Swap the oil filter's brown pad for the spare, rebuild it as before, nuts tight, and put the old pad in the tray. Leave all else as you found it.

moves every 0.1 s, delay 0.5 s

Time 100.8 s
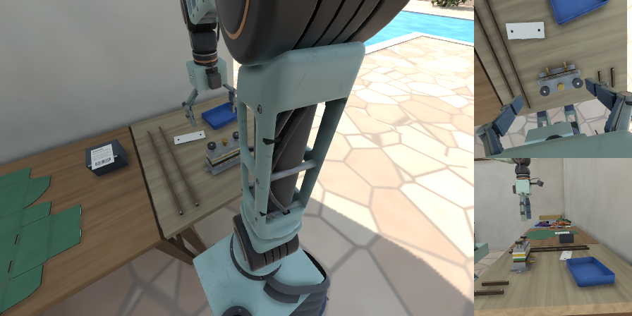C550 R477585367501600500583499555138e507499286

hold
R500497500
R500490500e500491500
R500482500e500482500
R500477500e500478500
R500476500e500479500
R500478500e500480500
R500482500e500480500
R500490500e500483501
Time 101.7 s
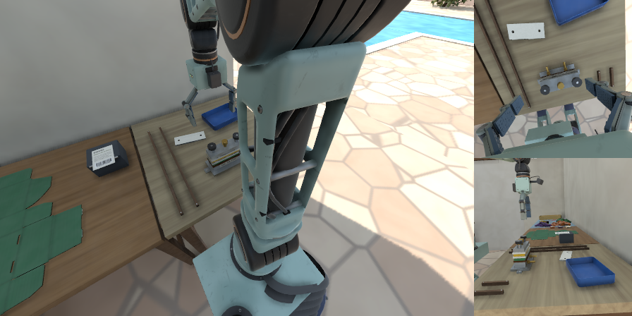C550 R477584367501600500583499555138e507500286

hold
hold
hold
hold
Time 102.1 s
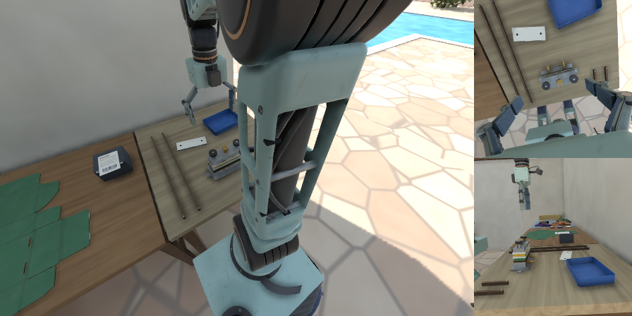C550 R477583367501600500583499555138e507500285

R500500500500502500460
R499503499500515500460
R499508497500530500460
R499511495499541501460
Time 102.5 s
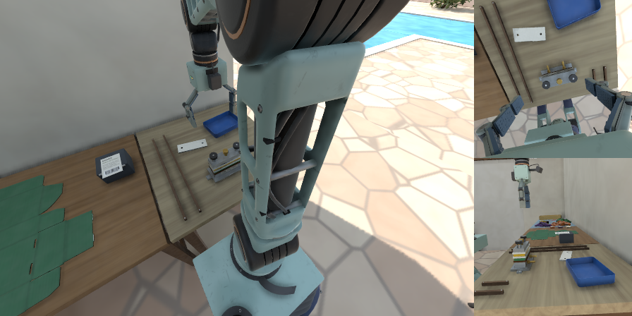C550 R477585367501600500583499555138e507499286

R499513495500548501460
R499514495500551500464
R499514495500552499500
R499514495499552500500
R499513495500551500500
